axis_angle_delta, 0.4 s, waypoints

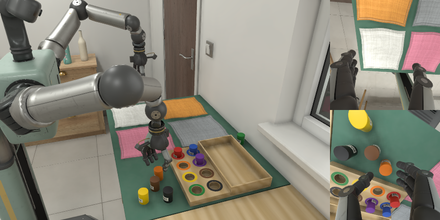R 470 -199 80, 0 0 -100, -50 87 0, 53, tips 0 -37 145, 23 35 147, 0 35 147, -23 35 146. L 520 355 227, 0 0 -100, 0 -100 0, 126, tips 0 76 145, 23 -74 147, 0 -74 147, -23 -74 147. Base. Camera 298 -966 721, 23 86 -46, 96 -27 -2

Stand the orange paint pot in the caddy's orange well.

right position: 0.1 0.2 -3.2; gripper: 5.4; thumb: 0.0 0.0 0.0; index: 0.0 0.0 0.0; middle: 0.0 0.0 0.0; ring: 0.0 0.1 0.0
left position: 0.0 0.0 0.0; rotation: 0.33 -0.94 -0.10 0.1
base: 0.0 0.0 0.0
